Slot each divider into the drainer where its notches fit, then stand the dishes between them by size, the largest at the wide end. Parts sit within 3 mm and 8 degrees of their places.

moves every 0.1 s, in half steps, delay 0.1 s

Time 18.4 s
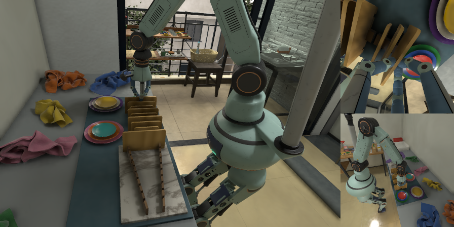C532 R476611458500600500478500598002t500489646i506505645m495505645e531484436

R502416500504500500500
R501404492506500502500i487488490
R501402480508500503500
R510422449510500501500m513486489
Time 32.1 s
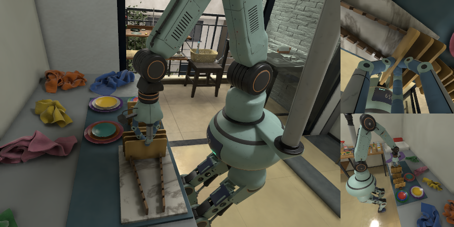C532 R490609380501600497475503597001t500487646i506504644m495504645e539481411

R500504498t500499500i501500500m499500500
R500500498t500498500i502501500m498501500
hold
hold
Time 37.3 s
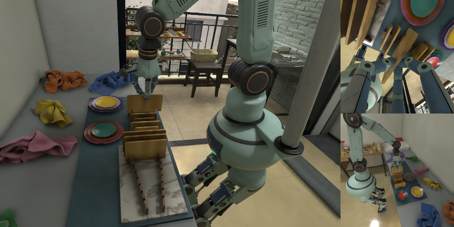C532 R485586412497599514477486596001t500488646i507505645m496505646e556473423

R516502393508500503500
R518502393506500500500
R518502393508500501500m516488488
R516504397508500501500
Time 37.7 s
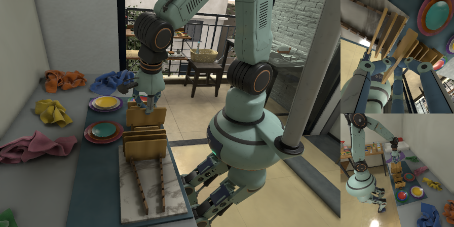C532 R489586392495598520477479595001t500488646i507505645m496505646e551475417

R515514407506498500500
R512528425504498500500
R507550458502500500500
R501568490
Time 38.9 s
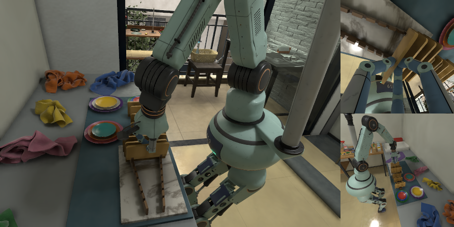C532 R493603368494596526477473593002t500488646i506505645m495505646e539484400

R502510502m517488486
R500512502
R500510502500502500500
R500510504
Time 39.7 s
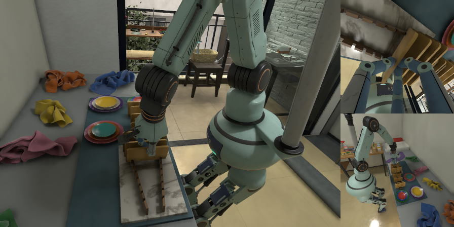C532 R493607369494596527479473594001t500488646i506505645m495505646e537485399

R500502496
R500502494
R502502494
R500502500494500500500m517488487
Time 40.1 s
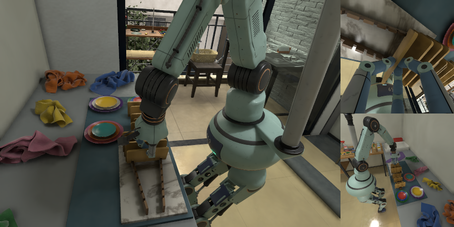C532 R493608368494596527479473594002t500488646i506505645m496505646e537485398

R497500508486500497500
R497500514484500497500
R497500514484500497500
R499502512482500495500
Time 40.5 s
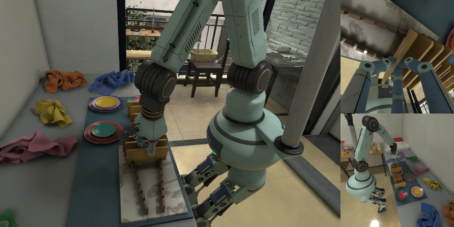C532 R493608370496598518478482596002t500488646i506505645m496505646e538484401

R499502512482500495500
R497502514484500497500
R497504512484500497500
R499504512484500497500
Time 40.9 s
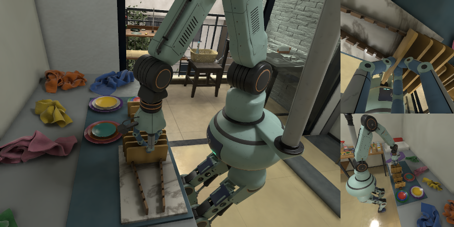C532 R492609372499600505478495597001t500488646i506505645m496505646e538482406

R497504510484500497500
R500506506490500497500
R500510502t500513494i488492492m513491491
R500508498t500504498i496497497m505497497
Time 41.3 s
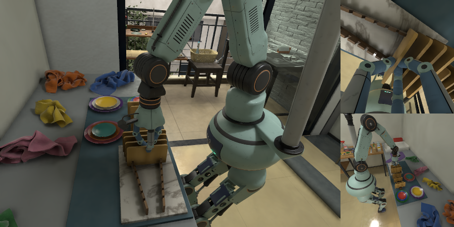C532 R492610374501600496478504597001t500488646i506505645m496505646e538481409

Rt500499500i501501500m499500500
Rt500497500i503502500m497501500
Ri502501500m498501500
hold
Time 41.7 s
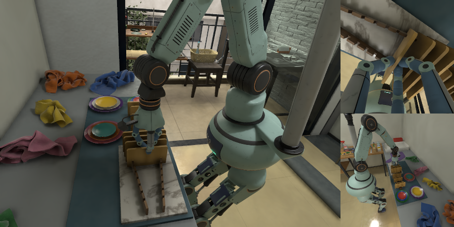C532 R492611373501600496478504597006t500486647i508506645m494506646e538482409

hold
R500476500t500498500i501501500m498501500
R500452506
R495450536t500500499i502501500m495502500
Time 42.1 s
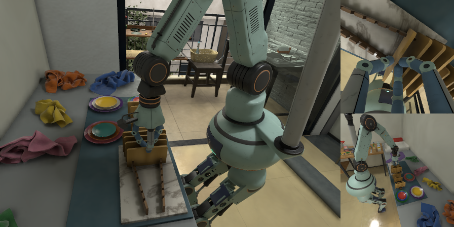C532 R492608373501600496478504597009t500484647i510507645m492507646e539481409

R489462567i503501501m495502501
R483480589502500500500m495501501
R482492603t500499500i503501501
R482498607
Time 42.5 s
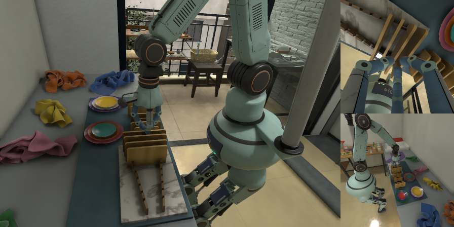C532 R489601389501600496478504597014t500484646i512508646m487508647e545477416

R482500607504500500500i502500501
R482502607
R482500607
R480500607504500500500
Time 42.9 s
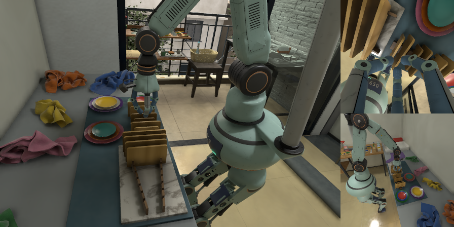C532 R485601413501600497478503597017t500483646i514508647m486508647e546476422

R480500607
R482502607
R482504609
R480510605504500500500
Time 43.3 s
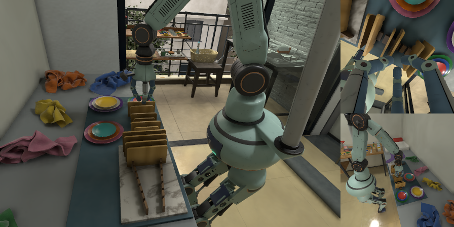C532 R481601436500600498478502597017t500483646i514508647m486508647e543477427

R483518595
R490538559
R494552522
R500536502
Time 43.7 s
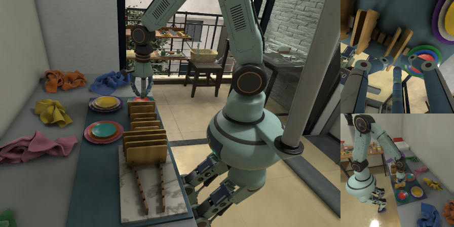C532 R478607453500600499478501598017t500483646i514508647m486508647e536480433

R500512498
hold
R500500500
hold
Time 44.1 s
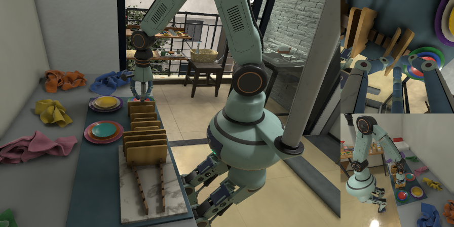C532 R478610453500600500478500598017t500483646i514508647m486508647e533482434

hold
hold
R500516500
R498530500t500504501i495498500m504497500
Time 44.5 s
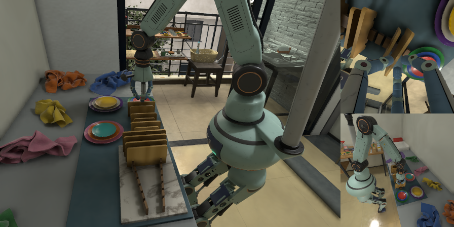C532 R478610453500600500478500598017t500483646i514508647m486508647e533482434

R498526500
R498512500t500505500i495497500m505497500
Rt500504500i495497500m505497500
Rt500501499i499499499m505497499
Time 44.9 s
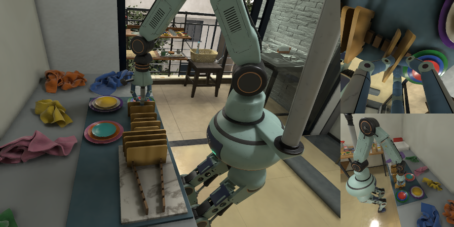C532 R477615453500600500478500598009t500487647i510506647m490506647e530484435

Ri500499499m506496499
Rt500506497i494496497m505496497
Rt500513495i487492493m512492492
Rt500518491i480488487m517488486
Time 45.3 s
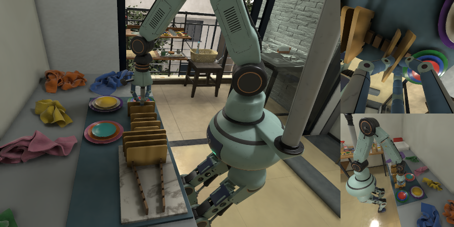C532 R477615453500600500478500598004t500487647i508505646m494505647e530484435

R500496500t500518490i481488486m519487485
R500482500
R500464500502502500500m518488486
R502440500
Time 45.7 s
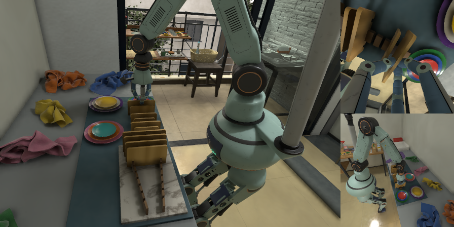C532 R477612453500600500478500598001t500488647i506505646m495505646e531484434

R502422496504500502500
R503412486506498502500
R506412470506500500500
R510436441508500501500
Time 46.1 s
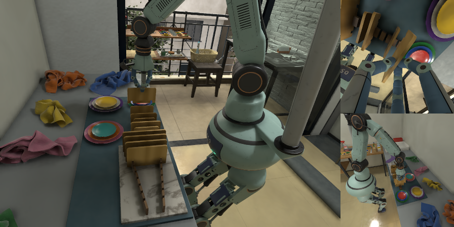C532 R478594451498600503478496597001t500489647i506505646m495505646e542478430

R514464413510500501500
R517486399508500501500
R517496399506500500500
R518500397506498500500
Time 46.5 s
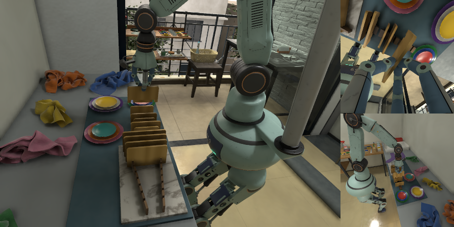C532 R481587435498600509478490597001t500489647i506505646m495505646e553474425

R518500397506498500500
R518502395506500500500
R518502395506500502500
R518500395506500502500
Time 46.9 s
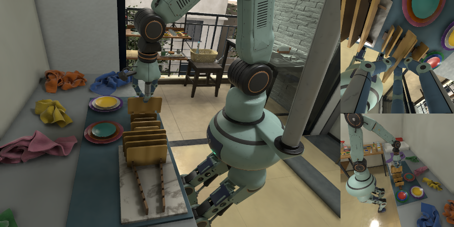C532 R486587409497599516478483596001t500489647i506505646m495505646e555474422

R518500397504500500500
R518502397504500500500
R518502397506500500500
R518502397506500500500
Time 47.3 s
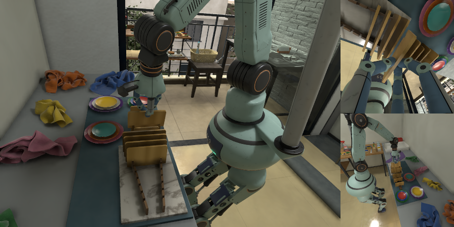C532 R489587390495598521478479595001t500489647i506505646m495505646e551475417

R518506397506500500500
R517516405506500500500
R514528419504498500500
R508550452
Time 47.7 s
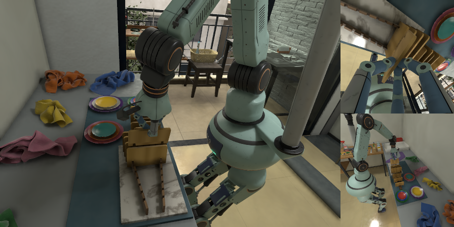C532 R494590365494596527478473593001t500489647i506505646m495505646e545479406

R501566486
R500560504
R500546506
R500524504
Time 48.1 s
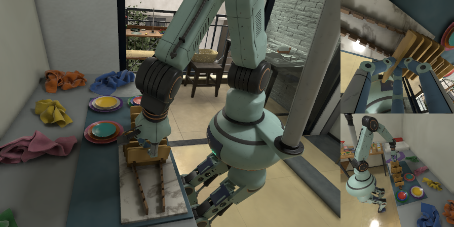C532 R495602362494596527477472593001t500489647i506505646m495505646e539484397

hold
hold
hold
hold
R500504500500502502500
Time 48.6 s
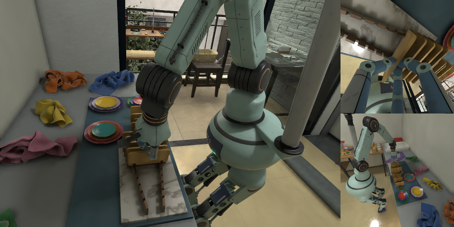C532 R495604362494596527477473593001t500489647i506505646m495505646e538485397

R498508502
R498510502
R500510502
R500510504
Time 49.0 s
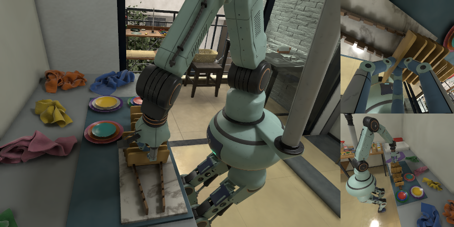C532 R494606362494596527478473594001t500489647i506505646m495505646e538486396

R500510504
R500510504
R498508502
R500506498
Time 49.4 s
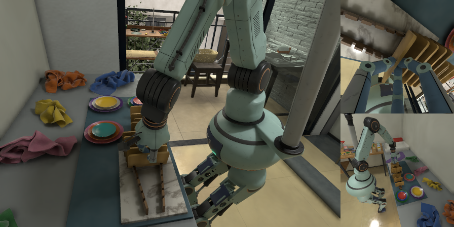C532 R494608363494596527478473594001t500489647i506505646m495505646e537486396

R500504496
R500502494
R500502494
R500500502494500500500
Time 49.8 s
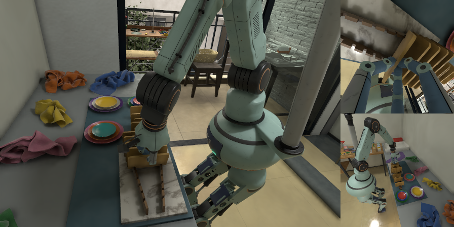C532 R494609363494596527478473594001t500489647i506505646m495505646e536487395

R499500508486500497500
R499500512482500495500
R497500512484500497500
R497502512484500497500
